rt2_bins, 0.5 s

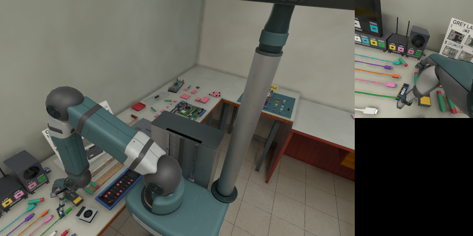R 177 -477 894, 40 -14 -91, -33 -94 0, 72, tips 15 -12 123, 16 106 124, 6 43 74. Base. Camera 386 199 1737, -73 -36 -58, -48 88 5

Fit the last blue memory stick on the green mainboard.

0 110 136 122 127 126 117 103 128 135 130 128 120 130 128 128 128 128 128 128
